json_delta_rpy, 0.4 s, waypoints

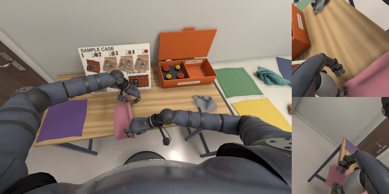R 283 33 897, 0 34 -94, -2 94 34, 28, tips 15 25 124, 24 69 125, 6 68 125, -10 40 66, -21 39 60. L 490 32 895, 0 28 -96, -1 96 28, 28, tips 15 -25 124, 24 -69 126, 6 -69 125, -10 -40 66, -22 -39 59. Base. Head -8 58. Camera 119 -9 1525, 52 -7 -85, -14 -99 0

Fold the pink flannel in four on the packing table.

{"right": {"position": {"x": -0.1, "y": -7.4, "z": 22.7}, "rotation": {"roll": -0.1, "pitch": 0.2, "yaw": 0.1}, "thumb": {"thumb_x": 0.0, "thumb_y": 0.1, "thumb_z": 0.0}, "index": {"index_x": -0.1, "index_y": 0.1, "index_z": 0.2}, "middle": {"middle_x": -0.1, "middle_y": 0.3, "middle_z": 0.1}, "ring": {"ring_x": 0.0, "ring_y": -0.1, "ring_z": -0.1}, "little": {"little_x": 0.3, "little_y": 0.0, "little_z": 0.1}}, "left": {"position": {"x": 0.0, "y": -6.8, "z": 22.5}, "rotation": {"roll": -3.9, "pitch": 0.0, "yaw": 0.0}, "thumb": {"thumb_x": -0.1, "thumb_y": 0.2, "thumb_z": 0.5}, "index": {"index_x": 0.0, "index_y": -1.0, "index_z": -0.7}, "middle": {"middle_x": 0.0, "middle_y": 0.2, "middle_z": -0.1}, "ring": {"ring_x": -0.1, "ring_y": -0.3, "ring_z": -0.1}, "little": {"little_x": 0.2, "little_y": 0.0, "little_z": 0.1}}, "base": {"forward": 0.0, "left": -0.1, "turn_left": 0.0}}
